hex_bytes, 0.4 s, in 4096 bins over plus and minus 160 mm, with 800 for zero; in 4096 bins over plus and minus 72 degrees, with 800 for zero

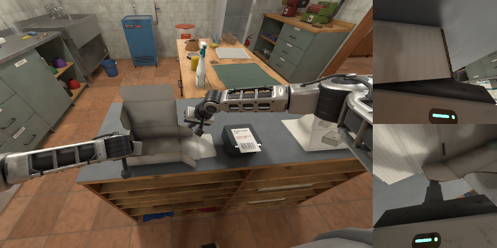R 16 454 430, -35 88 32, -94 -33 -11, 0. L -240 482 327, -25 81 53, -97 -23 -11, 27. Base. Head -10 46. Camera 504, 0 72 70, 100 0 0

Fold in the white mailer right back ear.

A11872776809697807FFF800800800800800800C0E800800800800800
